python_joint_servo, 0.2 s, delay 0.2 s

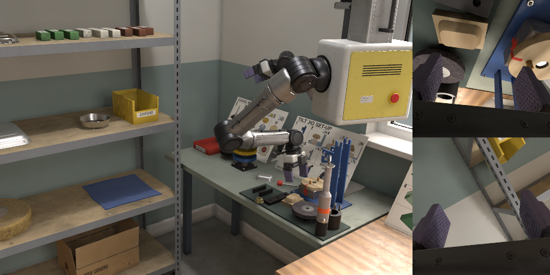R joints 49 -11 -47 99 20 -76 40, 525 204 503, 57 66 -49, -57 75 35, 94. L joints 33 35 -86 117 49 -81 -73, 239 91 114, -23 -10 -97, 43 -90 -1, 94. Torso joints 455. Base. Camera -1289 994 888, 90 -28 -33, -29 -96 2
right.servo_j([0.847, -0.187, -0.825, 1.722, 0.355, -1.318, 0.697])
right.gripper.move(0.094)
left.servo_j([0.580, 0.618, -1.504, 2.044, 0.863, -1.416, -1.283])
left.gripper.move(0.094)
torso.move(0.455)
base.move(0.000, 0.000, 0.000)

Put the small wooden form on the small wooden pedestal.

left.servo_j([0.490, 0.680, -1.546, 1.992, 0.736, -1.291, -1.290])
